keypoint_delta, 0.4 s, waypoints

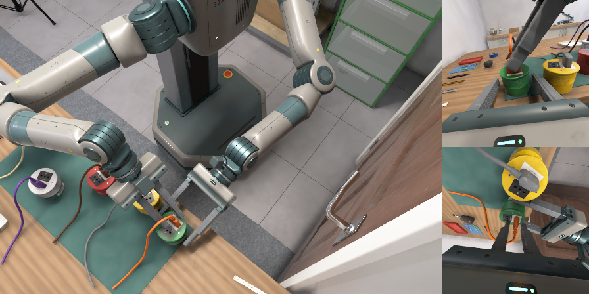R -118 847 212, 48 77 -42, 66 0 75, 30. L -120 907 204, -68 24 -70, -72 0 70, 90. Camera 1719, 0 90 43, 100 0 0

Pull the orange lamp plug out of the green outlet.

R500500500520500523480500478 L500500500529501472472501528
